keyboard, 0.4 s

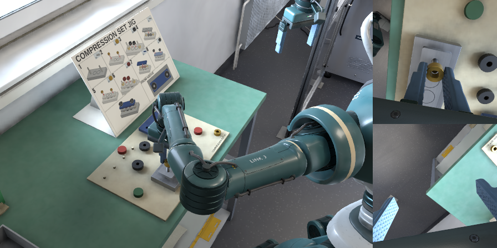R 365 607 1044, 0 100 0, -90 0 -43, 110. L -7 837 756, 0 100 -1, -86 1 50, 23. Base. Camera 933, 4 67 74, 100 -5 0

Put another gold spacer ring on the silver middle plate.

L> f24 x9
